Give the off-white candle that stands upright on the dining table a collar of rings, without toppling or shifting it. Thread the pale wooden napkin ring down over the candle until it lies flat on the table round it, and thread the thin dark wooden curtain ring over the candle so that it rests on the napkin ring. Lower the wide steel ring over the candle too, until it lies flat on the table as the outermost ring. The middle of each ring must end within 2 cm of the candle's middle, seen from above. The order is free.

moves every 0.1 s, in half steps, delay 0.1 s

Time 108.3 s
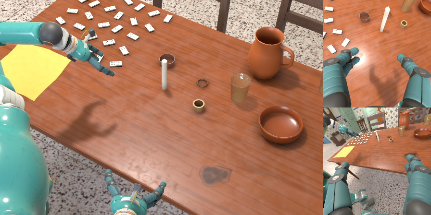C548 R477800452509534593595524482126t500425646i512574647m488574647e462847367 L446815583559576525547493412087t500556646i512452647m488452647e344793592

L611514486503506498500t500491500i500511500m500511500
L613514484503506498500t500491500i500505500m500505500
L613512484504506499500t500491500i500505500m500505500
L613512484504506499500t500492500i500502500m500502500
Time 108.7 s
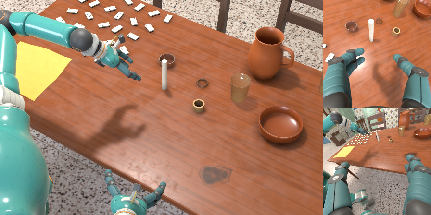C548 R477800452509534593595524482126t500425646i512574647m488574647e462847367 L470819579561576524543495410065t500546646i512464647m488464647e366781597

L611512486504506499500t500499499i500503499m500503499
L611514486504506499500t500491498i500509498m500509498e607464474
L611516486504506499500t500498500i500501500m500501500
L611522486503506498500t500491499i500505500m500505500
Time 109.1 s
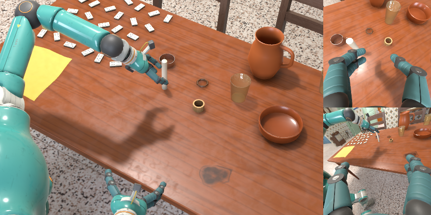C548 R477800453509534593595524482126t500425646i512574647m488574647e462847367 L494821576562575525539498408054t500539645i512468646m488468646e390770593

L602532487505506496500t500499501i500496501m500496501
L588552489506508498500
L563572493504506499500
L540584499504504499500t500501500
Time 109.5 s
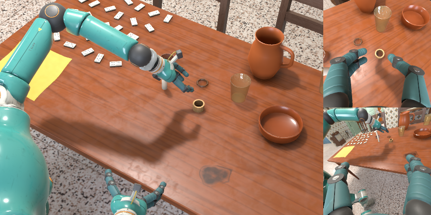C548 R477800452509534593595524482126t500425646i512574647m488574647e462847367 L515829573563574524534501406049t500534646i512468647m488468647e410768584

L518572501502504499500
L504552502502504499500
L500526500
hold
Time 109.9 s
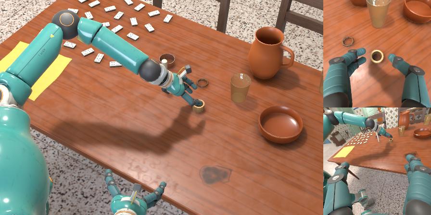C548 R477800452509534593595524482126t500425646i512574647m488574647e462847367 L521844572564573524531503405051t500535646i512466647m488466647e418771581

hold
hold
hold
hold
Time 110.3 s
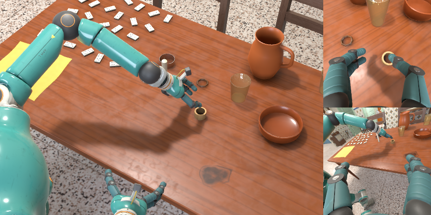C548 R477800452509534594595524482126t500425646i512574647m488574647e462847367 L521845572564573523531503405051t500535646i512466647m488466647e418772581

hold
L506514495
L513528490
L512536493
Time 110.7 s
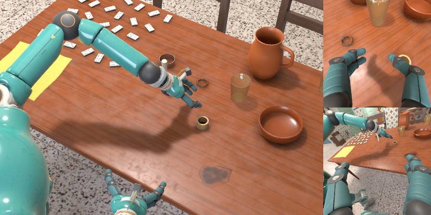C548 R477800452509534594595524482126t500425646i512574647m488574647e462847367 L521845572564573524531503405051t500535646i512466647m488466647e419772581

L510534497t500499500i500501500m500501500
L508532501t500496499i500503499m500503499e515522496
L507528502500498500500t500499500i500501500m500501500
L502518503t500496500i500503500m500503500
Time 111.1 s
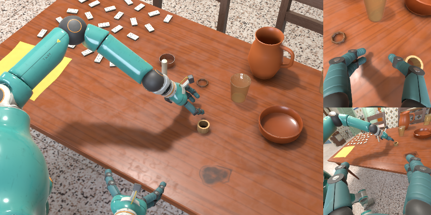C548 R477800452509534594595524482126t500425646i512574647m488574647e462847367 L524853571564573523531503405050t500534645i512467647m488467647e423776579

L500504500500500500500t500501500i500500501m500500501
L500500500
Lt500496500i500504500m500504500
Li500506500m500506500
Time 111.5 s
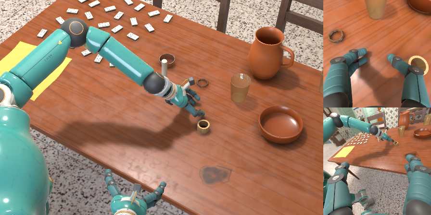C548 R477800452509534594595524482126t500425646i512574647m488574647e462847367 L524855571564573524532503405047t500533645i512468647m488468647e424777579

hold
Lt500495500i500506500m500506500
Lt500499500i500502500m500502500
Lt500495499i500504499m500504499
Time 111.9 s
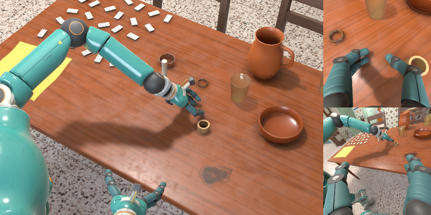C548 R477800452509534594595524482126t500425646i512574647m488574647e462847367 L524855571564573524531504405037t500528645i512474647m488473647e424777579

Lt500494499i500505499m500505499
Lm500505499
Lt500496499m500504499
Lt500502501i500498500m500500501
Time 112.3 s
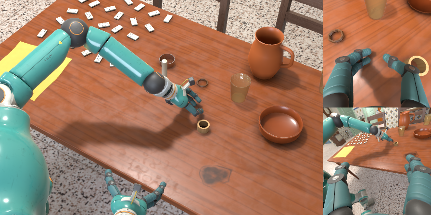C548 R477800452509534594595524482126t500425646i512574647m488574647e462847367 L524855571564573524531503405025t500521644i512480646m488478646e424777579

hold
hold
L496484498500508500500t500510500i500491500m500490500
L492466493500516500500t500512500i500489500m500484499
L489454483499522498500m500488499
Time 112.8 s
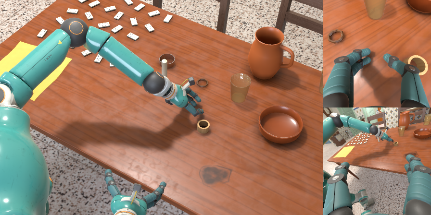C548 R477800452509534594595524482126t500425646i512574647m488574647e462847367 L524855571564573523531503405029t500524645i512477646m488478647e423776579

L489454470500528497500m500495500
L493468459502532499500
L498484453500532500500
L502496445499532498500
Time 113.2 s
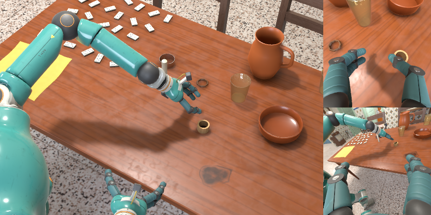C548 R477800452509534594595524482126t500425646i512574647m488574647e462847367 L522846565568572510510504401052t500535645i512467646m488465646e417772582

L501500440499532498500
L502502448502526499500
L500500462502520499500
L501500479
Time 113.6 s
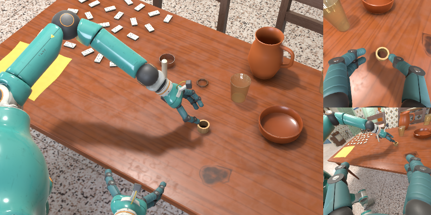C548 R477800453509534594595524482126t500425646i512574647m488574647e462847367 L522845553569572495488504401052t500535645i512467646m488466647e418772581

L501500494
hold
hold
hold
L507514499
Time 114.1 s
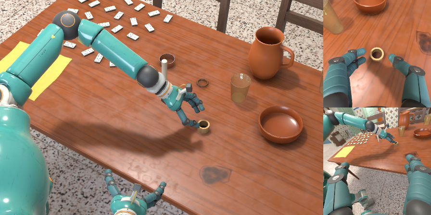C548 R477800452509534594595524482126t500425646i512574647m488574647e462847367 L522845550569572491484504401052t500535645i512467646m488466647e418771581

L516528500498502501500
L519538498
L517538499500500500500
L513532497t500496500i500502500m500503500
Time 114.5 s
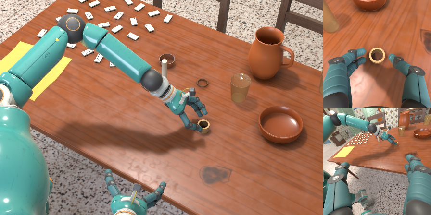C548 R477800453509534593595524482126t500425646i512574647m488574647e462847367 L525851550568572490483503402052t500535645i512467646m488466647e422773579

L509526498t500498500m500502500
L504516499t500497500m500503500
Lt500501500m500501500
hold
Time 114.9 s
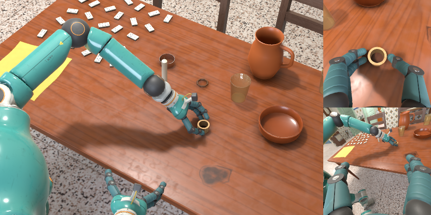C548 R477800452509534593595524482126t500425646i512574647m488574647e462847367 L527856549569572491483503401047t500532645i512468646m488468646e425776577

Lt500496500i500504500m500504500
Lm500505500
Lt500495500i500504500
Lt500495500i500504500m500505500
Lt500495500i500504500m500505500
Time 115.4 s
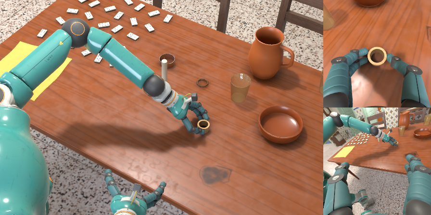C548 R477800452509534594595524482126t500425646i512574647m488574647e462847367 L526856549569572491483504401040t500529645i512472646m488471647e425776577

Lt500499500i500504500m500505500
Li500500501m500502500
Lt500496499i500503499m500502499
Lt500493498i500504499m500503499
hold
Lm500504500
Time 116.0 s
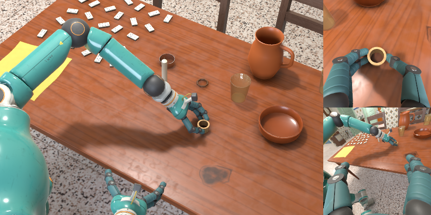C548 R477800452509534594595524482126t500425646i512574647m488574647e462847367 L526856549569572491483503401037t500527645i512473647m488473646e425776577

Li500505499m500504499
Lt500495499
L500498500
L498480504
L493458513t500496499i500504499m500503500
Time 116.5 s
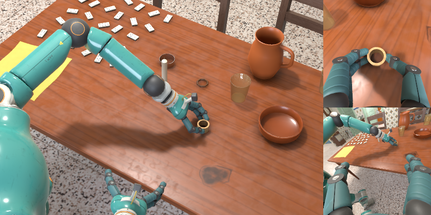C548 R477800452509534594595524482126t500425646i512574647m488574647e462847367 L526856549569572491483503401036t500526645i512473647m488473646e425776577

L481440528499494498500i500503499m500502500
L471434541500490500500
L460432555500486500500t500497499
L451434567500482500500e424490540
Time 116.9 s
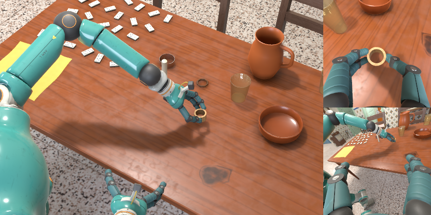C548 R477800452509534594595524482126t500425646i512574647m488574647e462847367 L524846553569572492486503401036t500526645i512473646m488473647e418771581

L446436574500480500500
L447436575500480500500t500496499m500503499
L449434574498480501500t500495499i500504499m500504499
L447436575498480501500
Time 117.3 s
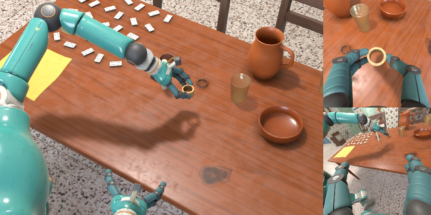C548 R477800453509534594595524482126t500425646i512574647m488574647e462847367 L512830570570571503501503400036t500526645i512473646m488473646e401769589

L447444575500480500500t500496500i500503500m500502500
L447454575501480502500
L449468574501484502500
L449480571500490500500
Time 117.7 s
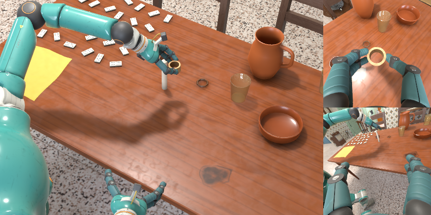C548 R477800453509534594595524482126t500425646i512574647m488574647e462847367 L502819585569572512514503401036t500526645i512473646m488473646e387772594

L459490558500494500500
L471496541500496500500
L486500521
hold
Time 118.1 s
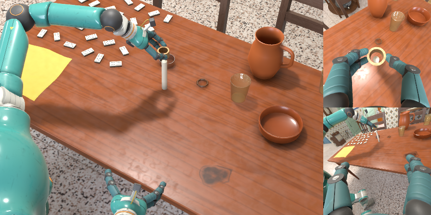C548 R477800453509534594595524482126t500425646i512574647m488574647e462847367 L492815599568572517521503402036t500526646i512473647m488473647e378776596

hold
hold
hold
L506514495
L512530493
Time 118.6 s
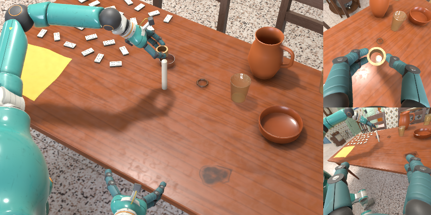C548 R477800453509534594595524482126t500425646i512574647m488574647e462847367 L491815600567572517521503402036t500526646i512473647m488473647e377777596

L511548494
L505562496
L502568499
L500570500
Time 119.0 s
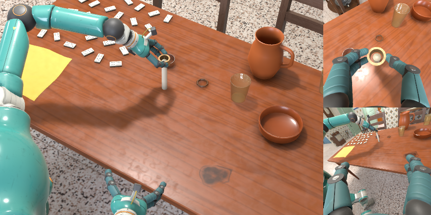C548 R477800452509534594595524482126t500425646i512574647m488574647e462847367 L493826599567572517521503402036t500526646i512473647m488473647e379776596

L500572500
L500572500
L500570500500498500500
L500568500
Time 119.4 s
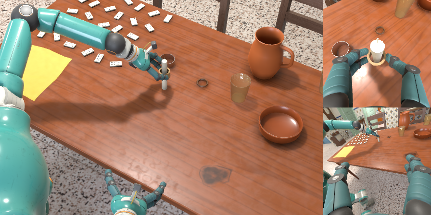C548 R477800452509534593595524482126t500425646i512574647m488574647e462847367 L493842599567572517522503402036t500526646i512473647m488473647e382776595

L500558500
L500544500
L500532500
L498524501
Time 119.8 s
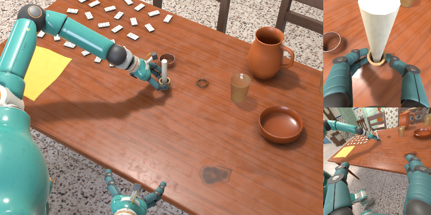C548 R477800452509534593595524482126t500425646i512574647m488574647e462847367 L493853599567572517522503403036t500526646i512473647m488473647e388775594

L500512500
hold
Lt500496499i500504499
Lt500495498i500505498m500504499
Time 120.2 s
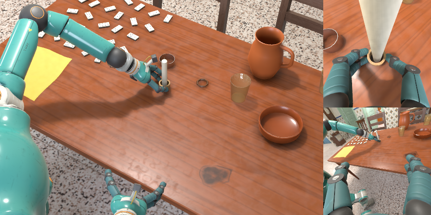C548 R477800452509534594595524482126t500425646i512574647m488574647e462847367 L493855599567572518522503403036t500526646i512473647m488473647e389775594

Lt500494498i500506498m500505499
hold
hold
L500500500
L500496500t500496499i500504499m500503500
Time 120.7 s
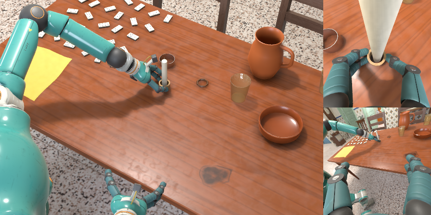C548 R477800452509534594595524482126t500425646i512574647m488574647e462847367 L493855599567572518522503403035t500526645i512473646m488473646e389775594

Lt500499500i500501500m500501500
Lt500501500i500499500m500499500
Lt500502500i500498500m500498500
Lt500503500i500496500m500496500
